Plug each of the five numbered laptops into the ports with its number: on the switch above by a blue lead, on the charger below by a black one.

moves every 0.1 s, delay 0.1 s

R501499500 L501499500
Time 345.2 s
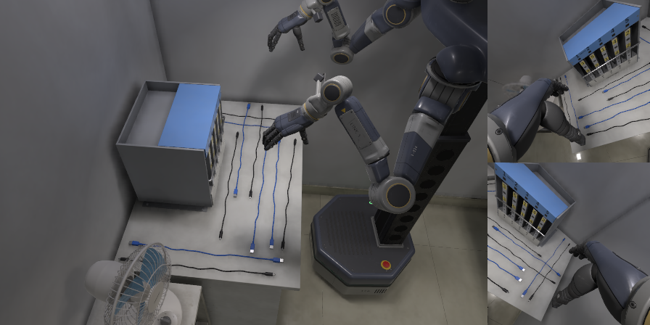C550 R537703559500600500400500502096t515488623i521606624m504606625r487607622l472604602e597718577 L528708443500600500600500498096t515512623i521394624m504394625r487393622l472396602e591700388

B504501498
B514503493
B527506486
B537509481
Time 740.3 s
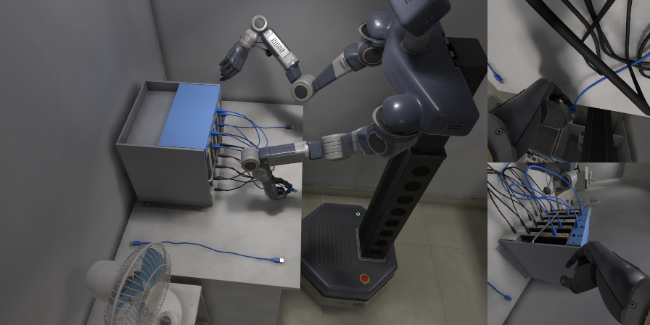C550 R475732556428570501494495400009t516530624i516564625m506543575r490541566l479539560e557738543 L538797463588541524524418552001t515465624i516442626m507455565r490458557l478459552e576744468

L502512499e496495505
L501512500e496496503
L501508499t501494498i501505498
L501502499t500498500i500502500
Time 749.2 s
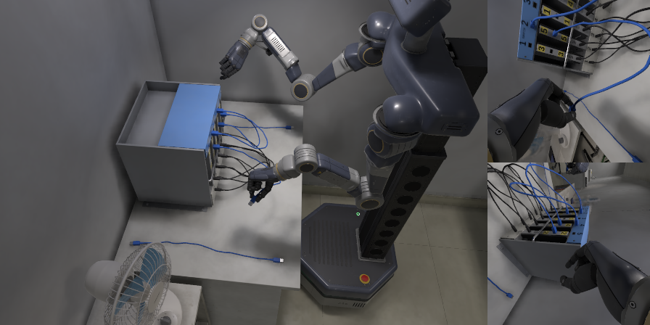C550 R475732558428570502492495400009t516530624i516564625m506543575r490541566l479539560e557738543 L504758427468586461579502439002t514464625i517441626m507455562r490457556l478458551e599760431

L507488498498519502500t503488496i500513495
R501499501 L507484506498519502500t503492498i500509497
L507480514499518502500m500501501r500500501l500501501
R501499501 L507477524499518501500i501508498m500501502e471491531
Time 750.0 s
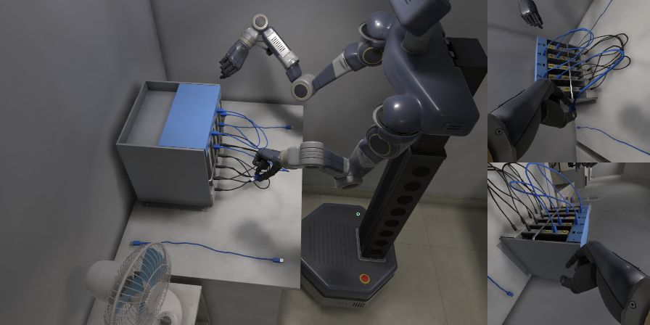C550 R475731559428569503491495401009t516530624i516564625m506543575r490541566l479539560e557738544 L508741441446582482534502406002t516464625i516440627m507456564r490457557l478459552e583756449

L498477546500511501500r500500501e484486523
L497479547500511501500m500500501l500500501e488486522
R501499500 L496480548500510501500e491486521
L494482548500509502500e494486519
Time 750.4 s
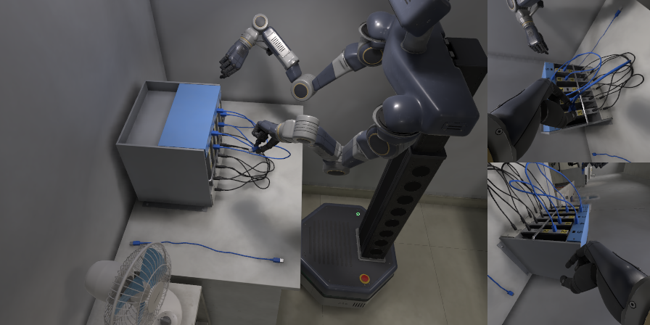C550 R475731559428569504490495401009t516530624i516564625m506543575r490541566l479539560e557738543 L507731462442581492516501401002t515465625i515440626m507455565r490458558l478459552e576749460

R502499500 L492485548500509502500e495487518
R502499500 L490488549501508502500e496488516
R501499500 L489490549501507502500t501490497i502511497e497489514
L487495548501507503500t501489496i502513496m500500499r500500499l501500499e498490512
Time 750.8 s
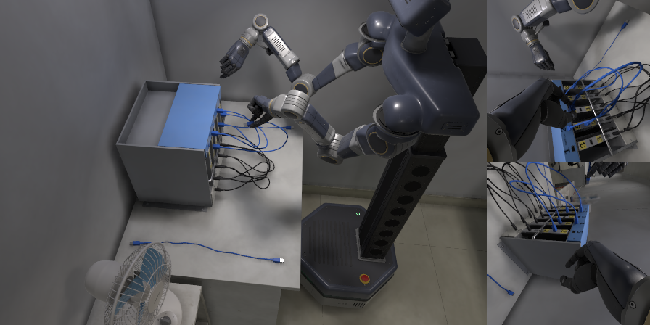C550 R475731560428569504490495401009t516530624i516564625m506543575r490541566l479539560e557738544 L503724484439580499503501400002t515464624i515440626m507455565r490457558l478459553e573743468

R501499500 L484499548501507503500t501487496i503514496m500500498e499491510
L481506546501506503500t501486496i503515495r500499498e498493507
R501499499500501500500 L478512543501505504500t501485495i503517494l500500499e498495504
R501499499 L478518535501503504500t501484495e499499501
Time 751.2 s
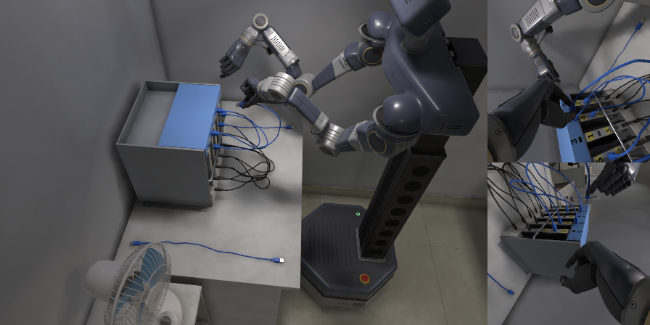C550 R475731560428569504490495401009t516530624i516564625m506543575r490541566l479539560e557738544 L496724507437577505493501400001t515464624i517441627m507455564r490457557l479459552e572739473

L479521526501502504500e499501499
R501499499 L483520517501502503500t502485495
L488515509502501503500
L494509503t503486495i501516494m500499499
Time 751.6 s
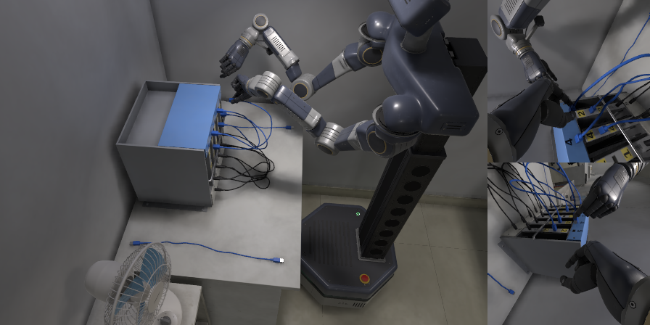C550 R475731560428569504489495401009t516530624i516564625m506543575r490541566l479539560e557738544 L486732520434574508488501401001t514464624i517441627m507455563r490457556l478459551e572739473

Lt502491497i500511496
L500500498t502493498i500509497m499500500
Lt502491498m500501502r500501501l500500501
hold
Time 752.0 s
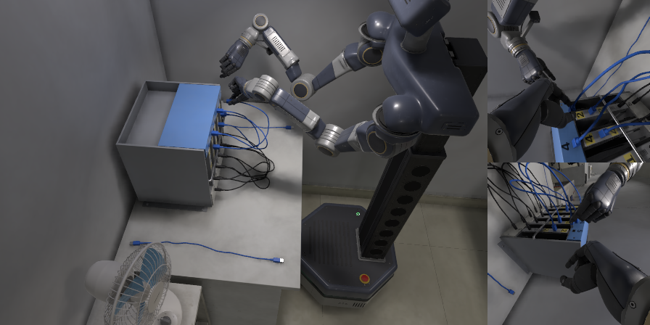C550 R475731560428569504489495401009t516530624i516564625m506543575r490541566l479539560e557738544 L484734522432573509488502401002t515465625i516441626m507455563r490457556l478459551e572739472

hold
hold
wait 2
L502499498
R501499498
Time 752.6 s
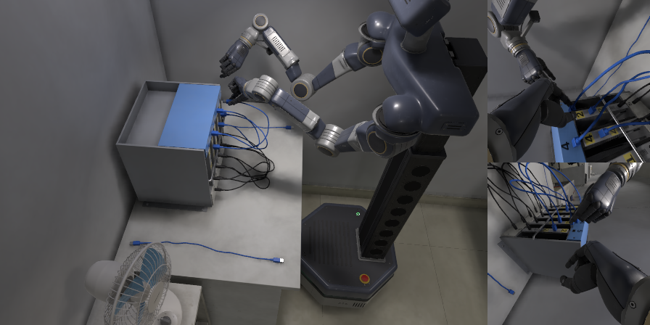C550 R475731560428569504489495401009t516530624i516564625m506543575r490541566l479539560e557738544 L484734521432573509488502401002t515465625i515441626m507456564r490458557l478459552e572739472

hold
hold
hold
L497498500500500501500
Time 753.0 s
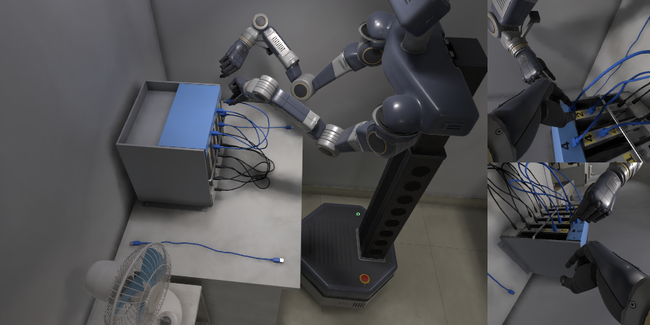C550 R475731560428569504489495401009t516530624i516564625m506543575r490541566l479539560e557738544 L484734521432573509488502401002t515465625i515441626m507456564r490458557l478459552e572740472

L493497501501499503500
L493497501
L496499500
L497499499
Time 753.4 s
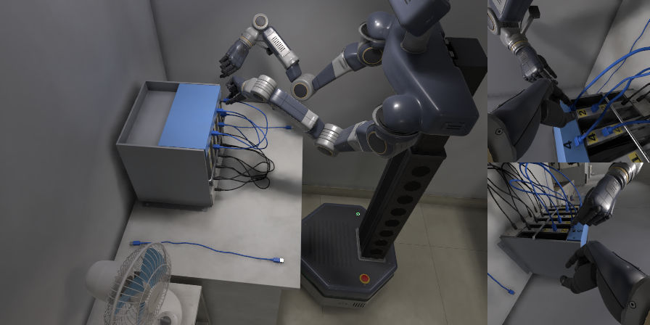C550 R475731560428569504489495401009t516530624i516564625m506543575r490541566l479539560e557738544 L482734522430571509489502401002t515465625i515441626m507456564r490458557l478459552e571739472

L496498499
L496498500
L496499500
L497500499t500491497r500500501l501500501
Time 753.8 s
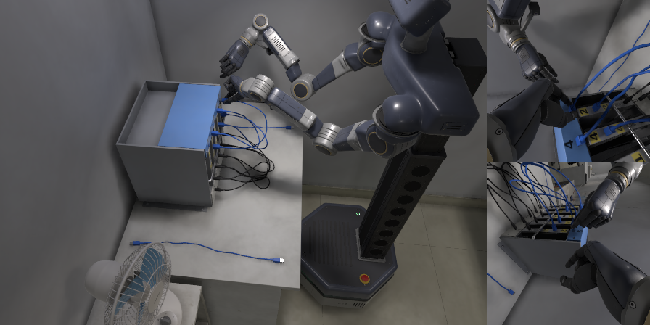C550 R475731560428569504489495401009t516530624i516564625m506543575r490541566l479539560e557738544 L480733522430571509489502401002t516465625i515441626m507456564r490458557l478459552e570738472

Lt499489496i501510497l501500500
Lt499488496i502512497r500500499
Lt499487495i502513496m500499499l500500499
Lt500486495i503515495r500499498
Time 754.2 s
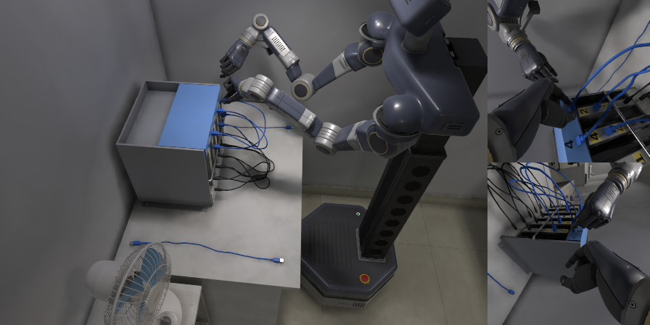C550 R475731560428569504489495401009t516530624i516564625m506543575r490541566l479539560e557738544 L479734522430571509489503401001t515464624i515440627m507455564r490458557l478459552e569738473

Lt500485495i503517494
Lt501484495
Lt500484495m500500499l500499499
hold
R501499499
Lt501481493i503519493
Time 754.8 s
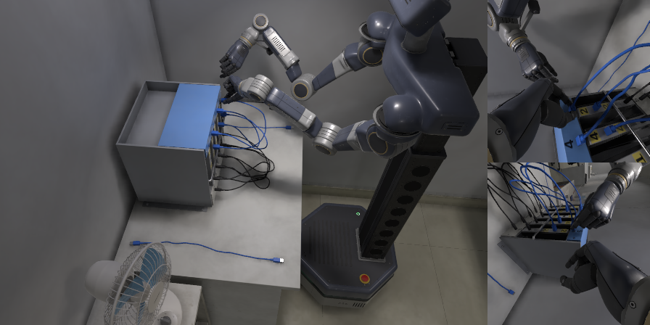C550 R475731560428569504489495401009t516530624i516564625m506543575r490541566l479539560e557738544 L479734522430571509489503401001t515464624i516441626m507455563r490457556l478458551e569738473

L498499498500501500500t501478491i503523491
L496499498500502500500t501477491
L496500499500503500500i500524490
L496501499500503500500t498477491
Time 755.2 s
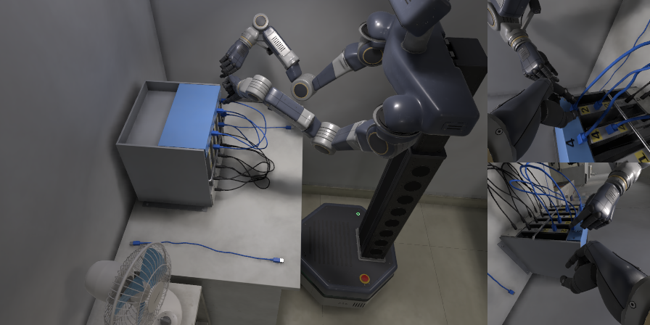C550 R475731560428569504489495401009t516530624i516564625m506543575r490541566l479539560e557738544 L478733522431571511487503401001t519464625i528442627m507455563r490457556l478458551e568737473

L495501499500503500500
L493499498500503501500
L491499498500502501500
L490499498500501501500
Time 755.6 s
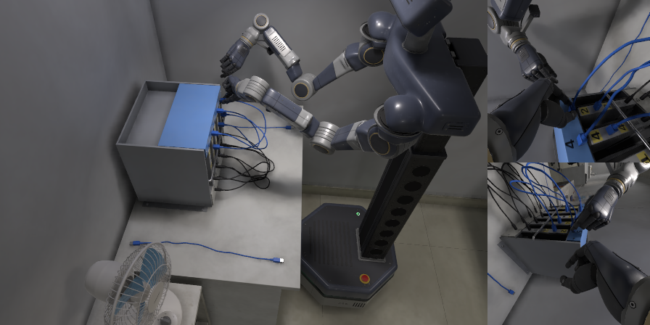C550 R476731560428569504489495401009t516530624i516564625m506543575r490541566l479539560e557738544 L478734523432572514482502402001t516464624i516441626m507455563r490457556l478458551e566736472

L489499498
L489499499501500501500
hold
hold
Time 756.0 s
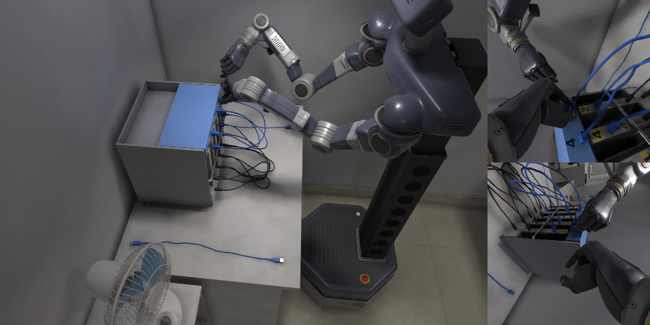C550 R476731560428569504489495401009t516530624i516564625m506543575r490541566l479539560e557738544 L477733522432572515481502402001t518464624i516441626m507455563r490457556l478458551e565735472

L492499499
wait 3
L498499499t499479492
L502499499t499485495i503517494
L502499499t500495498i501506498
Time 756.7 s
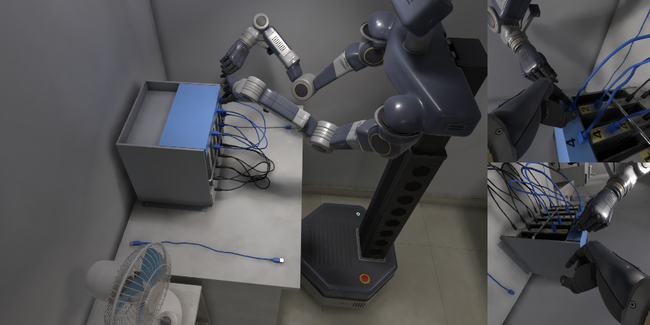C550 R475731560428569504489495401009t516530624i516564625m506543575r490541566l479539560e557738544 L477733522432571515481502402001t518464624i516441626m507455563r490457556l478458551e565736472

Lt501501500i500499500
Lt500502500i499498500
Lt500503500i499497500
Lt500504500i499496500
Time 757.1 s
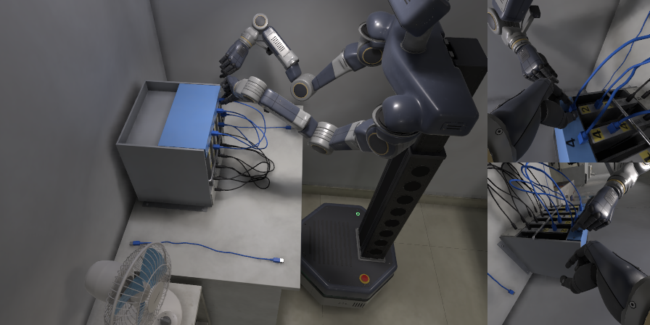C550 R475731560428569504489495401009t516530624i516564625m506543575r490541566l479539560e557738544 L477733522431571515481503402004t518466625i516439627m507455563r490457556l478458551e566736472

Lt499505500i500496499m500501505r500502504l501502503
Lt498502500i500498499m500501504l501503505
Lm499501507r500502507l501502506
Lt498500500m499500504r500500504
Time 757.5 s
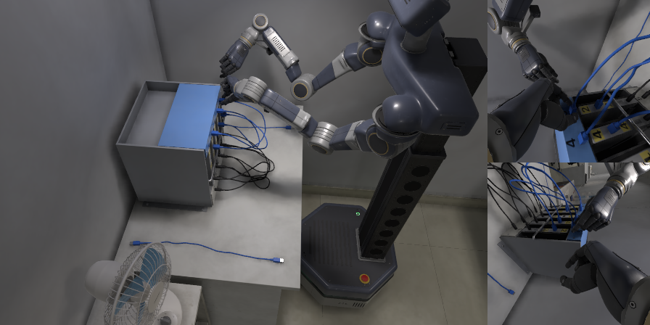C550 R475731560428569504489495401009t516530624i516564625m506543575r490541566l479539560e557738544 L477733523431571515481503402010t517470625i515435626m507456567r490459559l479460554e566736472

L502499499t499500500i500501500m499499504r500500504l500500504
L505494499m500500502l500500502
L509489498m500500502r500500502l500500502e502496505
L517485497m500500502
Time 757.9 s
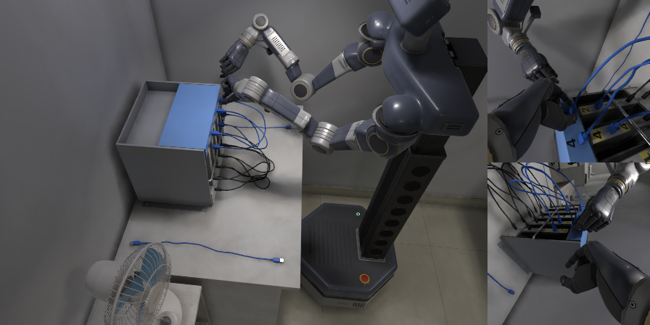C550 R475731560428569504489495401009t516530624i516564625m506543575r490541566l479539560e557738544 L478732523431571515481503402010t515470625i515436626m506456571r490459564l478461559e566736472

R502499498 L523483495500498500500t500501500i500499500m500500502r500501501
R503496494 L516486486500492498500m500500502r500501501
R503493490 L505489478499485497500
R503493489 L500490474499482497500
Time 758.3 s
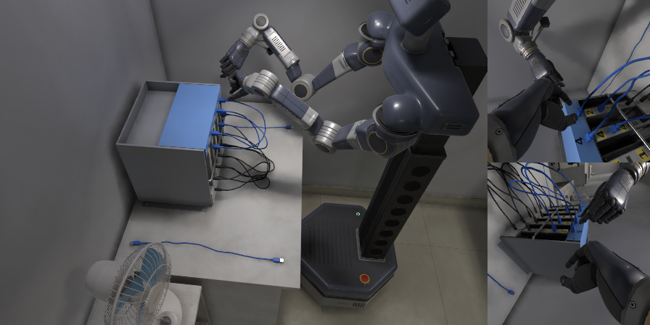C550 R476730559428569504489495401009t516530624i516564625m506543575r490541566l479539560e557738543 L485726518431572509490503401011t515471625i516435626m506456573r490460566l478461559e570737474

R503493489500500501500 L500491473500482497500
R503492489 L500492474501482498500e505499504
R504492489 L501492474500481498500
R504492490 L502493474500481498500
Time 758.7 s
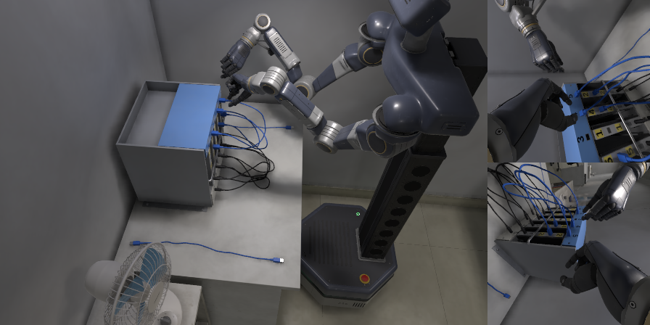C550 R476728555428569504489495401009t516530624i516564625m506543575r490541566l479539560e557739541 L484723507434575493514503401011t515471625i516435626m506456574r490460566l478461559e571737474

R503493490 L502494474500482498500
R503493489 L502496474500482498500
R503493489 L502496474501481498500
R503494490 L503497474501481498500
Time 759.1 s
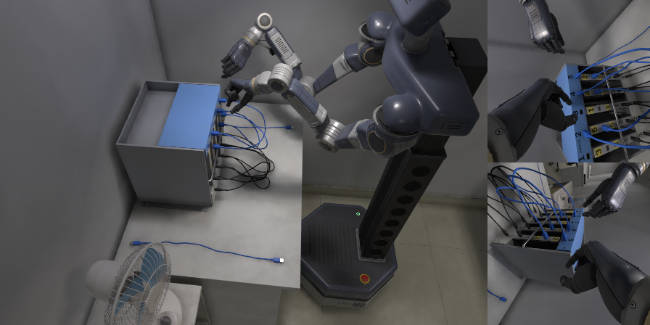C550 R478725551427569504489495401009t516530624i516564625m506543575r490541566l479539560e557739540 L485720496441577475542502409011t515471625i516435626m506456574r490460566l478461559e573737475

R503494490 L503498474501481499500
R503494490500500501500 L504499474501482499500e503499502
R503495490 L504500474500482499500
R503495489 L504500474500481499500
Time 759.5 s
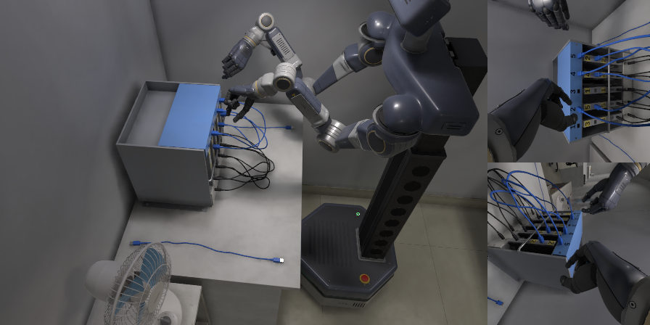C550 R478722547427568504489495401009t516530624i516564625m506543575r490541566l479539560e557739538 L486720484453579461566503425011t515471625i516435626m506456574r490460566l478461559e574737476

R503495489 L505501474501481499500
R502496490 L505502474501482499500
R502497490 L505504474501482499500
R503497490 L506505474501481500500
